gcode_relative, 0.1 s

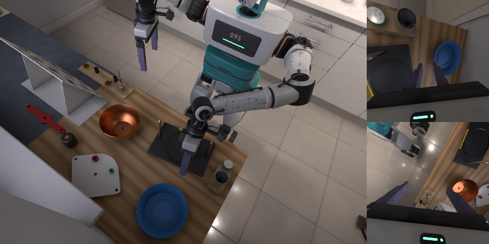R 380 -270 1049, 0 0 -100, 95 31 0, 128. L 662 95 913, 41 9 -91, 89 19 42, 34. Base. Camera 921 181 1647, -49 -22 -84, -53 84 8

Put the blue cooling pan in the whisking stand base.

T2 G91 G1 X9.0 Y2.0 Z-7.0 A0.1 B-0.8 C-3.1 S33.9
